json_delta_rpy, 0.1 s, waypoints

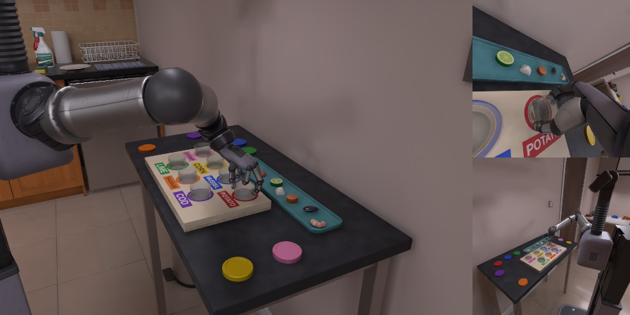R 427 -310 908, -1 0 -100, 36 -93 0, 44, tips 13 10 105, 20 66 105, 6 67 105, -8 36 47. Base. Camera -124 -900 1336, 61 69 -40, 74 -67 -2

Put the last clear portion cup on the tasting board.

{"arm": {"position": {"x": -0.2, "y": -0.1, "z": 3.4}, "rotation": {"roll": 0.0, "pitch": -0.1, "yaw": 0.7}, "grip": 0.59, "thumb": {"thumb_x": -0.2, "thumb_y": -2.3, "thumb_z": 0.0}, "index": {"index_x": -0.1, "index_y": 2.3, "index_z": 0.2}, "middle": {"middle_x": 0.0, "middle_y": 2.3, "middle_z": 0.1}, "ring": {"ring_x": 0.0, "ring_y": 0.0, "ring_z": -0.1}}, "base": {"forward": 0.6, "left": 0.0, "turn_left": 0.0}}
